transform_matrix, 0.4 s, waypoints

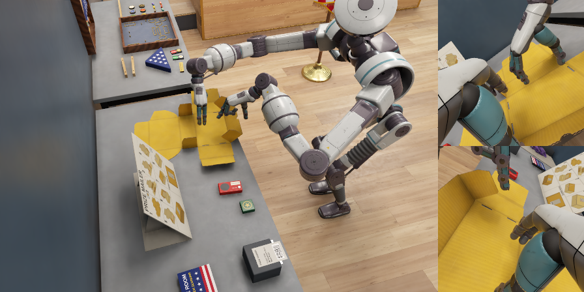R 853 -90 70, 0 -1 -100, 15 99 -1, 95, tips 22 5 154, 30 119 155, 6 121 155. L 716 18 128, 18 0 -98, -98 0 -18, 83, tips 21 14 152, 22 -126 154, 8 -54 93. Base. Camera 968 1315 1303, -10 -68 -72, -99 16 -2
right matrix: -0.989 0.147 -0.004 0.853 0.147 0.989 -0.007 -0.090 0.003 -0.008 -1.000 0.070; gripper: 0.095; thumb: 0.022 0.005 0.154; index: 0.030 0.119 0.155; middle: 0.006 0.121 0.155
left matrix: -0.003 -0.983 0.182 0.716 -1.000 0.003 -0.001 0.018 0.001 -0.182 -0.983 0.128; gripper: 0.083; thumb: 0.021 0.014 0.152; index: 0.022 -0.126 0.154; middle: 0.008 -0.054 0.093
base: 0.000 0.000 0.000

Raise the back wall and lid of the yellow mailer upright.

right matrix: -0.994 0.088 0.066 0.897 0.091 0.995 0.047 -0.138 -0.061 0.053 -0.997 0.129; gripper: 0.064; thumb: 0.021 0.020 0.154; index: 0.030 0.103 0.155; middle: 0.006 0.102 0.155
left matrix: -0.003 -0.983 0.183 0.714 -1.000 0.003 -0.001 0.017 0.001 -0.183 -0.983 0.128; gripper: 0.084; thumb: 0.021 0.014 0.151; index: 0.022 -0.130 0.152; middle: 0.008 -0.054 0.092
base: 0.000 0.000 -0.001
